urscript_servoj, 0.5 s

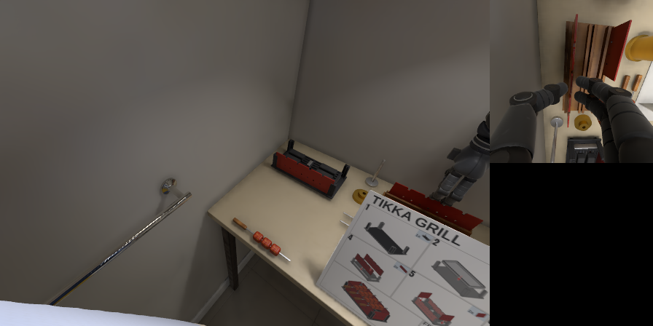R joints 114 35 -127 95 -68 21 -24, 810 -275 111, -7 1 -100, -98 16 7, 12, tips 0 -18 176, 15 17 178, -15 17 178. Torso joints 702. Base. Camera 128 35 662, 63 37 -69, 50 -87 -1
servoj([1.9965, 0.6112, -2.2225, 1.6550, -1.1785, 0.3674, -0.4240])
rq_move(235)
set_thumb([0.000, -0.018, 0.176])
set_index([0.015, 0.017, 0.178])
set_middle([-0.015, 0.017, 0.178])
set_torso([0.702])
set_base([0.000, 0.000, 0.0000])

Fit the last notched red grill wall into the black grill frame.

servoj([1.9600, 0.6126, -2.2229, 1.6527, -1.1570, 0.3361, -0.4197])
rq_move(247)
set_thumb([0.000, -0.014, 0.176])
set_index([0.015, 0.012, 0.178])
set_middle([-0.015, 0.013, 0.178])
set_base([0.000, 0.000, -0.0004])
